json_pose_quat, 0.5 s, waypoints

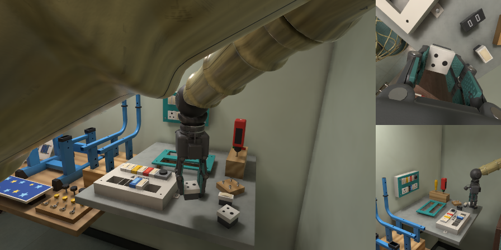R 539 -345 100, 1 0 -100, 63 -77 1, 44. Base. Camera 103 -576 394, 84 48 -25, 50 -87 3
{"arm": {"position": [0.539, -0.345, 0.100], "rotation": [0.003, 0.941, 0.337, 0.002], "gripper": 0.044}, "base": [0.000, 0.000, 0.000]}

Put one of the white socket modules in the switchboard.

{"arm": {"position": [0.540, -0.248, 0.113], "rotation": [0.002, 0.739, 0.674, -0.002], "gripper": 0.036}}
